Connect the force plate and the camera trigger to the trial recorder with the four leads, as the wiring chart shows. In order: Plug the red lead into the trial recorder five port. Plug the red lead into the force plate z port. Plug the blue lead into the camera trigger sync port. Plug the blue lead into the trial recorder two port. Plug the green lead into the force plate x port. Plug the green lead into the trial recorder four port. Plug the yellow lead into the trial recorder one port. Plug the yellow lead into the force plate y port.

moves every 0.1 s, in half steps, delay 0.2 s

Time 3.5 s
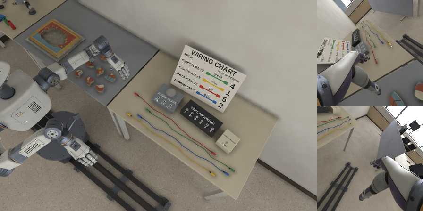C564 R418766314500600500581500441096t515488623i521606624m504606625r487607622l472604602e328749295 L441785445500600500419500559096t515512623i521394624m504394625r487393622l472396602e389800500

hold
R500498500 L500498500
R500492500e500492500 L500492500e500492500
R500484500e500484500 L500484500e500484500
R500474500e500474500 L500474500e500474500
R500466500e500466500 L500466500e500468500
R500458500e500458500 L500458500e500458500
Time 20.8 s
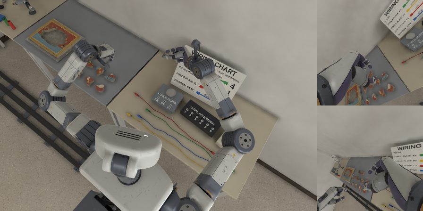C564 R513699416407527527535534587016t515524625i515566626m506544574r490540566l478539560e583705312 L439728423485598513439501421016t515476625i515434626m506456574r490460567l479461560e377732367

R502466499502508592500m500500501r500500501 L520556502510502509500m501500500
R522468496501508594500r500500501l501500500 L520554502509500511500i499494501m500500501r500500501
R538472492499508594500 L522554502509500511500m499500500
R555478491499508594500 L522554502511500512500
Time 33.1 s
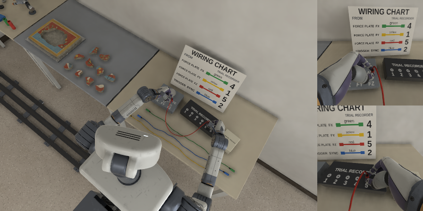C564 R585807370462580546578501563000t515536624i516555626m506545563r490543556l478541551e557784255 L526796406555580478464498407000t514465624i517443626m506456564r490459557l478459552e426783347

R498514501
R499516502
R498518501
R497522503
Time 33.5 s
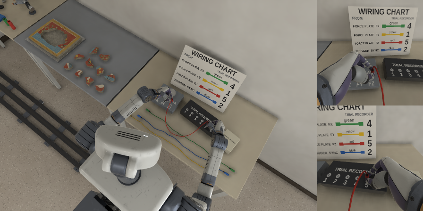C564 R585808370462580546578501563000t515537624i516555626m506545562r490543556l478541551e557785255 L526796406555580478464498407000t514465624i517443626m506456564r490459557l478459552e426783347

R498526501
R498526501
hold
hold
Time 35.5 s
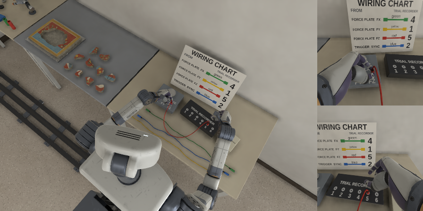C564 R589786376463582545578500563011t515529624i515565625m507543573r490540564l479539557e564780265 L526806406555580478464498407000t515465624i517443626m506456564r490458557l478459552e425784345

R500502500l500500501
hold
hold
L498504501503500505500t502488497i501510497
L497508503504500507500t502484495i502514495
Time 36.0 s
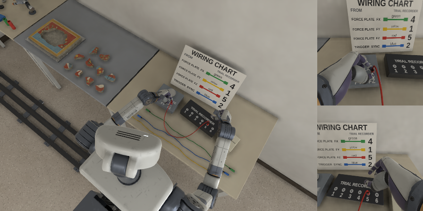C564 R589786377463582544578500563011t515529624i515565625m507543574r490540566l478539559e565779266 L526806406555580478464498407000t515465624i517443626m506456564r490458557l478459552e425784345

L499508502504500507500i502515495m500499499r500499499
Li502516494
hold
hold
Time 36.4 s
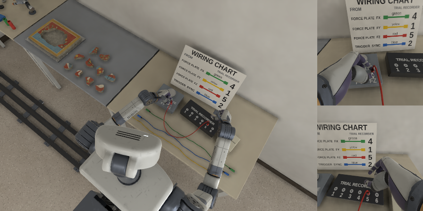C564 R589786377463582544578500563011t515529624i515565625m507543574r490540566l478539559e565779266 L525807407552583479465499407000t515464624i517443626m506455564r490457556l478459552e426784345

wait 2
L500504500
L500508500
L500512500
L500510500
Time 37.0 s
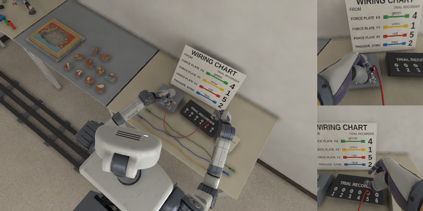C564 R589786377463582544578500563011t515529624i515565625m507543574r490540566l478539559e565779266 L525808407552583479465499406000t515464625i516443626m506455563r490457556l478459551e426784345

L500506500
L500504500
hold
Lt502481493i503519493m500500499
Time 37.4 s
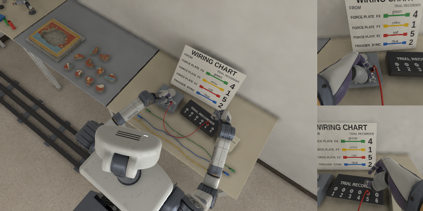C564 R589786377463582544578500563011t515529624i515565625m507543574r490540566l478539559e565779266 L525809407552583480465499407000t515464625i516443626m506455563r490457556l478459551e426784344

Lt502478492i504521491
L500504500t503474489i505526488
L500506500t504471487i506528486
L501510498t504469485i506531484
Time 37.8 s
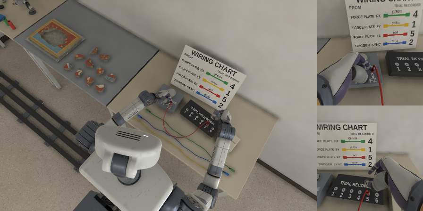C564 R589786377463582544578500563011t515529624i515565625m507543574r490540566l478539559e565779266 L525809407552583480465499407000t514464624i516444626m506455563r490457556l478459551e426784344

L501514498
L501518498
L502518499l500499499
L502522499
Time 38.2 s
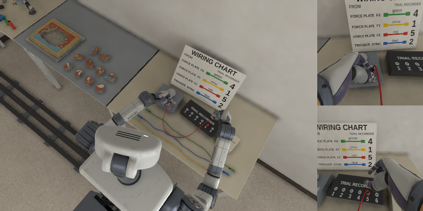C564 R589786377463582544578500563011t515529624i515565625m507543574r490540566l478539559e565779266 L525810407552583480465499406000t514463624i516444626m506455563r490457556l478459551e426784344

L502526499
L502526499
R501502502500500500500
hold
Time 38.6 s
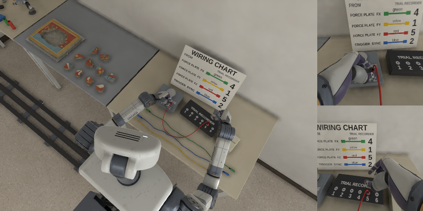C564 R588785376464582544578500563011t515529624i515565625m507543574r490540566l478539559e564779266 L525812407553583480465500406000t514463624i517444626m506455563r490457556l478458551e426784344

hold
hold
R506504485492498491500t500502500i501497500 L502510499499500502500t502484494i503516493
R510504465486498483500t500507498i501493498m500500498r500500498l500501498 L500502500500500500500t500499500i500501500
R514504446478496475500t500502500i500498500m499500500r499500500l501500500 L500500500t500502500i499498500
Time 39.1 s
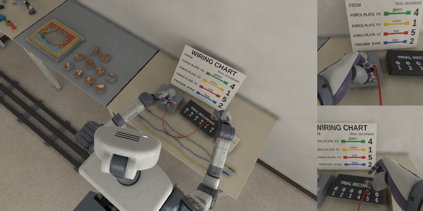C564 R588785376464582544577500563010t515529624i515565625m507543574r490540566l478539559e565779266 L525812407553583480465500406000t514463624i517444626m506455563r490457556l478458551e426784343

R513504435475496472500t499498500i499502500r500500501 L498494501t500504500i498496500
R513504429472494469500i499504501m500500501l500500501 L484476506t500508500i498492499m500500502r500501502l500501501
R513504429472494469500t500498501 L468452509503500503500t501508500m500503504r500500504l501503503
R513506429472494469500 L449438502511502518500t501504500i499496499m500501505r500501504l501502506
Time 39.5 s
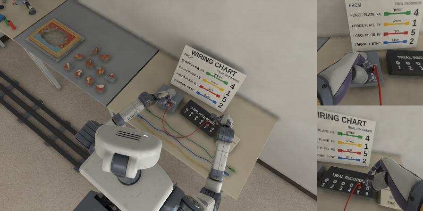C564 R591786367476591533576497565006t515532624i515562625m506543574r490540565l479539559e568779261 L525812407553583480465500406003t514465624i516441626m506455562r490457556l478458551e426784343

R512508431472496469500 L439438488517504534500m500501508r500502506l500501503
R513510429472496469500 L438444477522504544500t500499500i500501500r500502505l500500502
R512512431472494469500 L445456473526506547500m500500505r500501504l500500502
R512516431472494469500e526484455 L450466471528506548500
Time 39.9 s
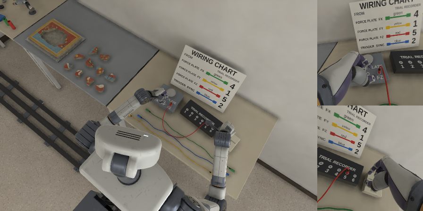C564 R594788352496599514573493568009t515529625i515564625m506543574r490540566l478539559e573777252 L516801407543589485464502407012t515472624i515434625m506457568r490458561l478460555e420782346

R512518433472494469500 L452474471525506549500m500500502r500500502
R512522431470496468500 L452484471525506549500l500500502
R512524433472496469500 L454492472525506549500
R511526434472496469500 L455502470527506550500
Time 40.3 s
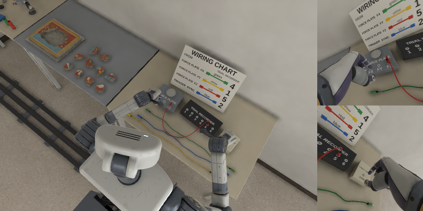C564 R598791335520598493568491573009t515530625i515564625m506543574r490540566l478539559e578774241 L503794402509600503459506409010t515471624i515435625m506457573r490460565l478460557e416778352

R513530435472494469500 L455508470527506550500
R513534435472494469500 L457520470527506550500
R513538435472496469500 L458528473526504547500l501501501
R511542434472496467500 L458540473526504547500
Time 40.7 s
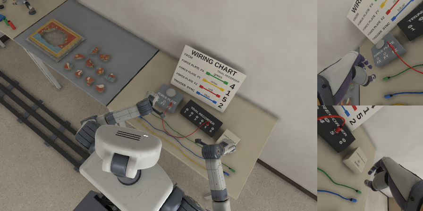C564 R601796322541588476563491577009t515530625i515564625m506543574r490540566l478539559e579771232 L493794397477595521453508412010t515471624i515435625m506457574r490460566l478460559e414777354

R511544434472496467500 L458546473526504547500e492498498
R511548434472494469500 L458554473525506549500
R512550439473496471500 L459558475526506547500e496508478
R509554455480496477500 L468566480520504537500e497518462
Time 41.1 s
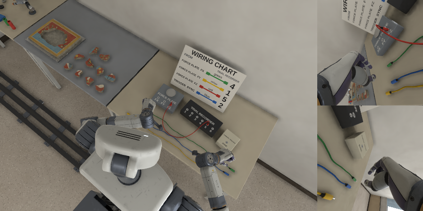C564 R604804308560571463559493580009t515530625i515564625m506543574r490540566l478539559e579769224 L483801392450578538447508415010t515471624i515435625m506457574r490460566l479461560e412776353

R505552474489498486500 L477568485513502527500e501518463
R501536490 L488546492506502514500
R501514498498500499500
L500504500
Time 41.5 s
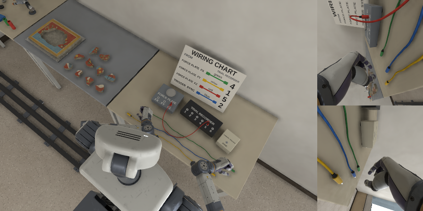C564 R606812300569558457556494582009t515530625i515564625m506543574r490540566l478539559e578769221 L477812389435559548444506417010t515471624i515435625m506457574r490460566l479461560e412779348

R500500500
L500500500
R500508500 L500508500
R500524500500502500500 L499524502
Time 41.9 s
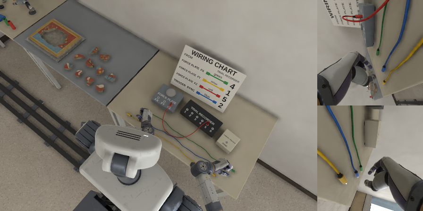C564 R606814300569557456556495582009t515530625i515564625m506543574r490540566l478539559e577769221 L477814389434557549443505418010t515471624i515435625m506457574r490460566l479461560e412779347

R500536500 L500538500
R500542500 L502542501
R500538500e495506509 L502538501
R500532500 L500530500
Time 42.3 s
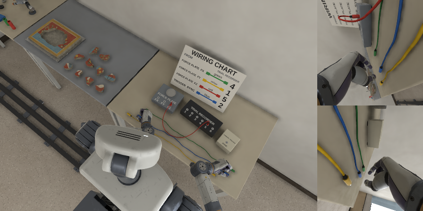C564 R606819300569557455557495582009t515530625i515564625m506543574r490540566l478539559e576771222 L476819389434557549443505418010t515471624i515435625m506457574r490460566l479461560e412780346

R502522501 L498522499
R500514500 L500514500
R500508500 L500508500
hold
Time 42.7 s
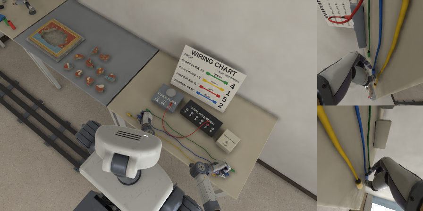C564 R606824300569557455557495582009t515530625i515564625m506543574r490540566l478539559e575772223 L477824389434557549443505418010t515471624i515435625m506457574r490460566l479461560e413781345

Rt502499500 L499504502
Rt502506500i500496500 Lt502496500i500505500
hold
Ri500495500 Li500505500
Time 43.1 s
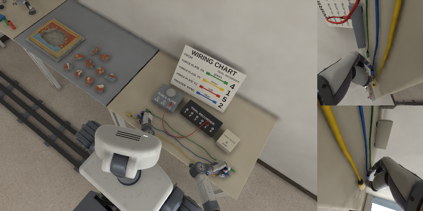C564 R606825300569557455557495582009t513530624i515564625m506543574r490540566l478539559e575772224 L477825389434557549443505418010t513471624i515435625m506457574r490460566l479461560e413781345

Rt502506500i501494500 Lt502495500i501507499
Rt502506500i501494500 L500502500500498500500
Rt502504500 Lt502496500i501507499
Rt502507497i501492497m500500499r500500499 Lt502495500i501506500
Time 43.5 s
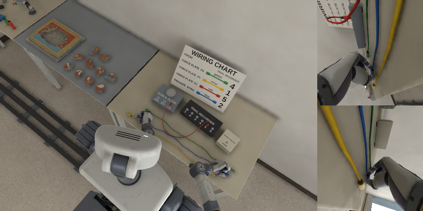C564 R606825300569557456557495582001t513536625i515560626m506543574r490540566l478539559e575772224 L477825389434557549443506418003t513466624i515440626m506457574r490460566l479461560e413781345

Rt503513495i503486494m500500497r500500497l501500497 Lt502495500i501503500
Rt503518493i503481492 Lt502494498i501507497l500500499
Rt503517494m500500497r500500497 Lt502488496i502513495m500500497r500500497l500500498
R500494500m500500497r500500497l501500498 L500494500t503484493i503519492l501500497
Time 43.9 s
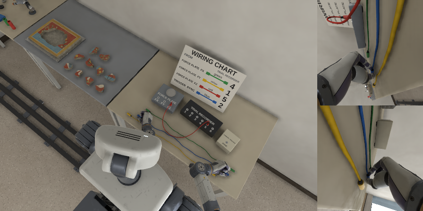C564 R606825300569557456557495582000t514537624i516559626m507543572r490540564l479539557e575772223 L477825389434557549444506417000t513464625i516441626m506457574r490460566l479461560e414781345

R500480500m500500497r500500497l500500498 L500478500i503518493m500500497r500500497
R501460504505500506500t503514495i503485494m500500497r500500497l500500498 L511452499496500493500t503486495i503516494m500500497r500500497l501499497
R505440510513502514500t502509497i502490497m500500497r500500497l500500498 L530430498491498481500t502491498i502510497m500500497r500500497e506496516
R508428515520502523500t502507498i502492498m500500497l500501498 L549414498484496470500t501493498i501508497m500500497r500500497l500500498
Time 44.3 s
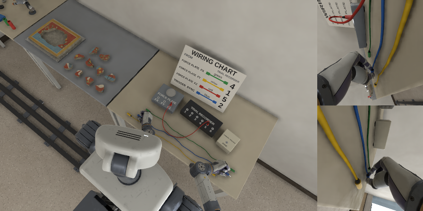C564 R606821300568558456557495582000t514537624i516558625m507544568r491540561l479539555e576771223 L477821389435559548444505417000t514464624i516443625m506457570r490460562l479461556e413781345

R513424520526502531500i501492498m500500497r500501498l500501498 L565406498478496460500i501508498m500500497r500500497l500500498
R512428522529502536500 L574408497474494455500t501490497i501509497m500500497l500500498
R514430523530502538500m500501498l500501499e535458481 L576414495472494452500t501491498i501508498m500500497r500499498l500499498
R514432523530502538500r499501499 L578422498474494453500
